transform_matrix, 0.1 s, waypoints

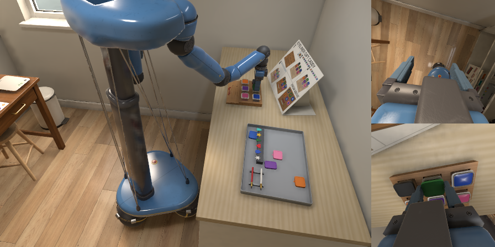R 644 -247 907, 0 0 -100, -77 -64 0, 54. L 245 497 962, 14 25 -96, 70 -71 -8, 94. Base. Camera -569 -1019 1840, 48 57 -67, 76 -65 -1
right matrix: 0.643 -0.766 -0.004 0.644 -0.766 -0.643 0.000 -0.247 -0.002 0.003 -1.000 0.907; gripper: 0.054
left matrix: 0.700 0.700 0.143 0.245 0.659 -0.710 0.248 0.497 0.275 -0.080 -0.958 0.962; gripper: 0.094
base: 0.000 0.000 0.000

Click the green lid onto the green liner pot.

right matrix: 0.643 -0.766 -0.004 0.644 -0.766 -0.643 0.000 -0.249 -0.003 0.003 -1.000 0.901; gripper: 0.044
left matrix: 0.697 0.701 0.152 0.245 0.659 -0.710 0.250 0.497 0.283 -0.074 -0.956 0.963
base: 0.000 0.000 0.001
